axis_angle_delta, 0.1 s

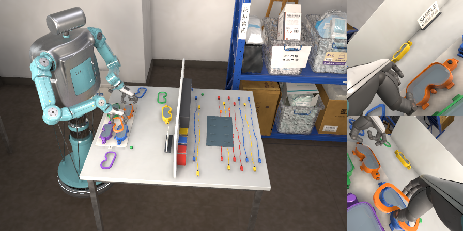R 421 -65 93, 0 0 -100, 71 70 0, 47, tips 16 14 125, 22 75 125, 4 76 125. L 337 181 63, 1 1 -100, -92 -39 -1, 30, tips 16 -16 107, 16 -78 108, 6 -43 74. Base. Camera 1547 -1473 1483, -37 71 -60, 88 47 1

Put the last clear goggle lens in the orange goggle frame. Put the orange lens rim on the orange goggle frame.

right position: 0.0 0.0 0.0; gripper: 3.2; thumb: 0.1 1.1 -0.1; index: 0.0 -0.6 -0.1; middle: 0.0 -0.5 -0.1
left position: -0.9 1.8 0.4; rotation: -0.79 0.44 -0.44 0.6; thumb: 0.0 0.0 0.0; index: 0.0 0.0 0.0; middle: 0.0 0.0 0.0
base: 0.0 0.0 0.0
